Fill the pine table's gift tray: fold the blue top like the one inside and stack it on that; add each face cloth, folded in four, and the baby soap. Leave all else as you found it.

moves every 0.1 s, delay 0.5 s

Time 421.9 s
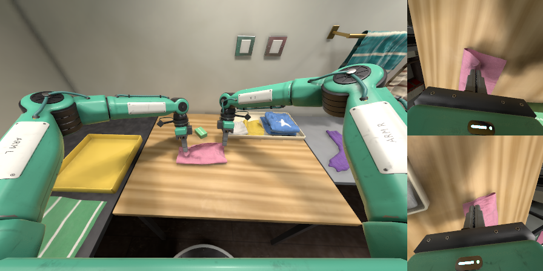C543 R526627366494592462501462408002e589536325 L478628357508592462499538593002e401551325 E500543

R500500499500500500500
hold
R500499499
R500499500500500500507 L500499500500500500510
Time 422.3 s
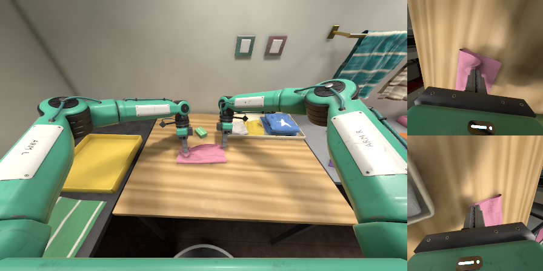C543 R527633369495588453501453412002e585546328 L478633359507589454499546589002e405556327 E500543

L500499500500500500507
R500498499500500500513 L500498499500500500516
R500497498 Le504496501
R500496499 L500497499
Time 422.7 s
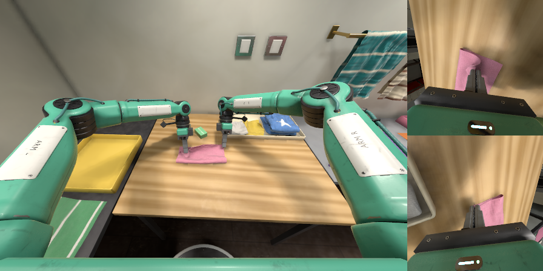C543 R527634370495588452501452412002e583548329 L478634360506588453499548588002e407557328 E500543

R501496501 L500496500
R501495502 L500495502
R501494503 L499494504
R501493505 L499492505
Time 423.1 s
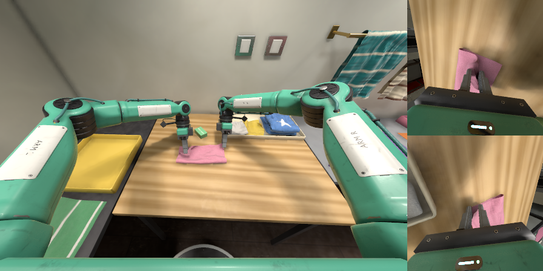C544 R527634370495588452501452412016e583548329 L478634360506588452499548588018e407557328 E500543

R502492506 L500491506
R502492506 L500491507
R502491505 L499491507
R501490503501500500504 L499489506501501500504
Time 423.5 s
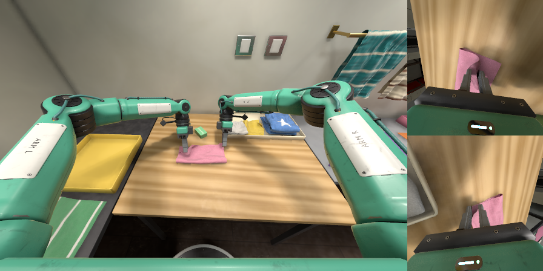C543 R527632371495588452501452412016e583547328 L478632360506588453499548588018e407555328 E500543

R500488500504497501500 L498487505504503500500
R499487497508493502505 L496485503508505500504
R499484495510492503500 L493481503510505500500
R498482494510492503505 L492479503510506500505
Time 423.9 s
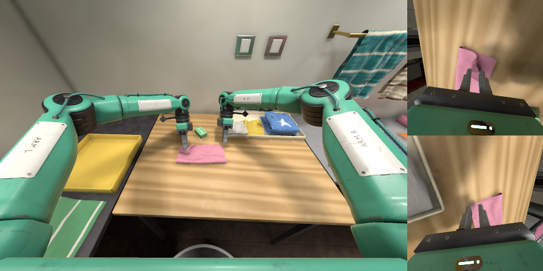C543 R528629374495588452501452412016e582547329 L478629364506588453499548588018e409554328 E500543

R499482494509492503500 L491479503509506500500
R499484494509491502504 L492481503509506500504
R499487495509492502500 L493484502509506500500
R498489496509492503500 L495488501509505500500
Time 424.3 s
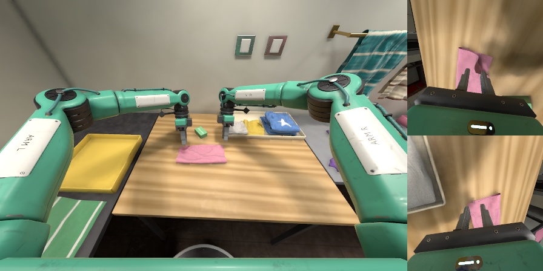C544 R527624374496591459508460409025e584542327 L476623366504591459504540591026e408551328 E500543

L497493500505503500500
hold
R500500499500500500500
R500499499 L500500499500500500500
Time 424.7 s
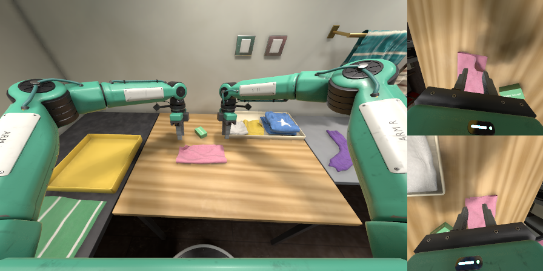C543 R527617372497596472521473406034e590534324 L472615368501596473512527596035e402544325 E500543

L500500498501500500491
L504504496501500498500e501501501
L508509493500499496490
L511514490500499496500
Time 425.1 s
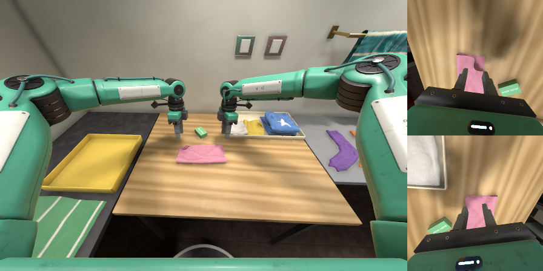C543 R527615372497598478527480406034e593530322 L471613368500598478516521596035e399541324 E500543

L513518489500499495492
L515520488500499495500
L514521488500499495491
L511520490500499496500
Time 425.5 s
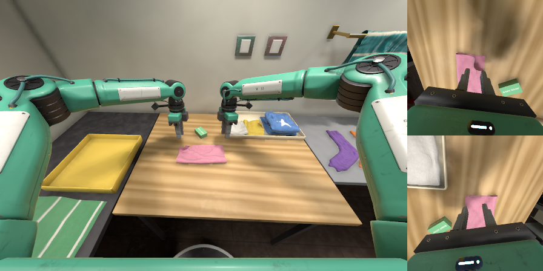C543 R527615371497598478527480406034e593531322 L473615368502598479516520597018e399541323 E500543

L507519494500499496500
L502518497
L499517500e503509502
L497514503
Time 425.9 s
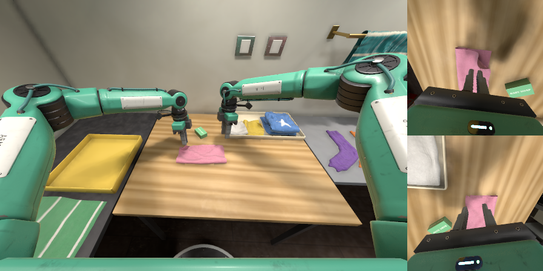C543 R527616371497598478527480406034e593531322 L478623363509597479516519597000e398546324 E500543

L496510504
L495505505
L494502505
L494500505
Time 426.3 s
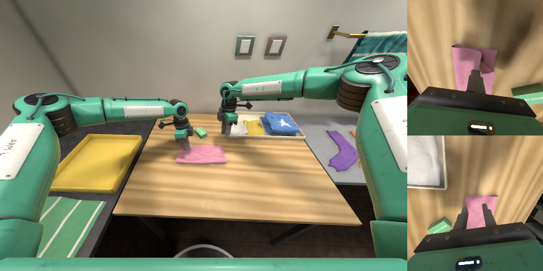C543 R527616371497598478527480406034e593531322 L481632361514597479516519597000e398552324 E500543

L493499506
L493499506
L492500506
L492500507
